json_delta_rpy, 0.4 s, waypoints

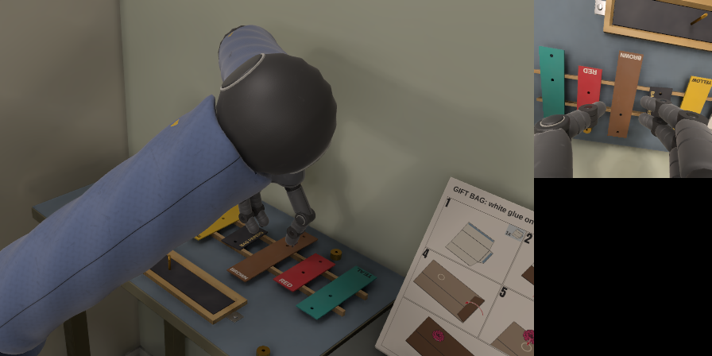R 678 -100 74, 3 1 -100, -36 93 -1, 55, tips 0 -39 177, 15 38 178, -15 38 178. Base. Camera 90 -1007 775, 46 74 -48, 86 -51 4

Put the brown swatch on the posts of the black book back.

{"arm": {"position": {"x": -0.5, "y": -5.2, "z": -4.3}, "rotation": {"roll": -0.7, "pitch": 1.6, "yaw": -5.4}, "thumb": {"thumb_x": 0.0, "thumb_y": 0.2, "thumb_z": 0.3}, "index": {"index_x": 0.0, "index_y": 0.5, "index_z": 0.2}, "middle": {"middle_x": 0.0, "middle_y": 0.5, "middle_z": 0.2}}}
